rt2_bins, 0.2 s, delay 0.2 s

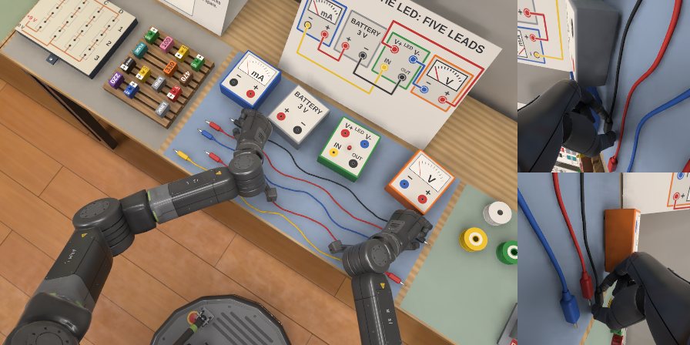R 621 -120 812, 30 -64 -71, 91 42 0, 11, tips 14 28 124, 15 65 125, 6 44 75, -10 40 66, -21 39 60. L 558 364 812, 3 71 -70, -100 4 0, 10, tips 14 -29 124, 15 -64 125, 6 -44 75, -10 -40 66, -21 -39 59. Base. Camera 287 53 1873, 19 18 -96, 66 -75 -1

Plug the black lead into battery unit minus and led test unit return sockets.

0 128 128 130 128 128 128 250 128 130 128 128 125 128 128 128 128 128 128 128 128 128 128 128 128 130 128 128 128 255 128 126 128 128 131 128 128 128 128 128 128 128 128 128 128 128 128 128
